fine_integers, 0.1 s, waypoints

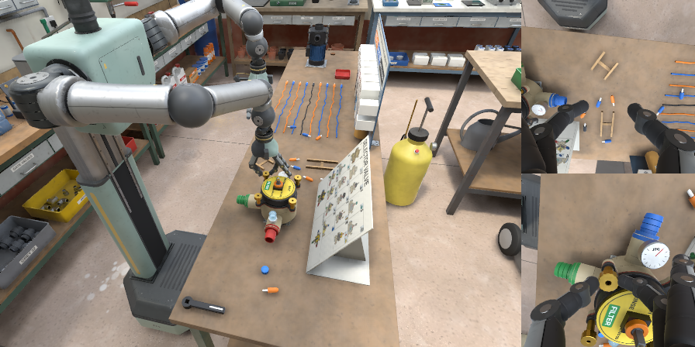R 524 59 156, 0 0 -100, 94 34 0, 21, tips 0 -20 144, 23 83 144, 0 19 146, -23 83 144. L 454 302 285, 0 0 -100, -1 100 0, 48, tips 0 34 145, 23 -102 129, 0 -32 147, -23 -103 129. Base. Camera 723 -735 857, -20 73 -65, 97 23 -5
52366,5929,15596,-18080,-25655,25,2108,0,-2000,14408,2303,8312,14373,0,1877,14636,-2303,8333,14361,45380,30228,28527,-107,31372,77,4761,0,3351,14519,2303,-10236,12930,0,-3181,14681,-2303,-10277,12885,0,0,0

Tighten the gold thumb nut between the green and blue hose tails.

52396,5974,15833,-18062,-25658,56,1986,0,-1953,14364,2303,8444,14343,0,1856,14574,-2303,8462,14332,45345,30272,28549,-106,31365,81,4640,0,3331,14523,2303,-10230,12953,0,-3128,14678,-2303,-10322,12839,1,-41,-1
